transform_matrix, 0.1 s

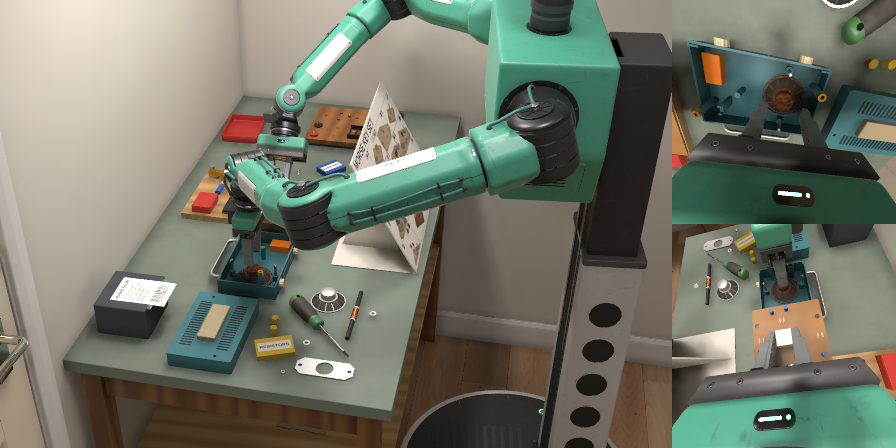R 597 -162 131, 7 70 -71, 99 -11 0, 23. L 623 11 74, 0 0 -100, 11 99 0, 48. Base. Camera 278 1639 1245, 8 -83 -55, -99 -10 0
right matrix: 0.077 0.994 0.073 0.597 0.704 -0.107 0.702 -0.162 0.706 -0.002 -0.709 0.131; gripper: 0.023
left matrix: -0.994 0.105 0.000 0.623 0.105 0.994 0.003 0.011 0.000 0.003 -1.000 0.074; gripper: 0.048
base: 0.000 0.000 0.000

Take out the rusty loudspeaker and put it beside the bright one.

right matrix: 0.077 0.994 0.073 0.597 0.706 -0.107 0.701 -0.162 0.704 -0.002 -0.710 0.132; gripper: 0.000
left matrix: -0.993 0.114 -0.001 0.623 0.114 0.993 0.003 0.011 0.001 0.003 -1.000 0.054
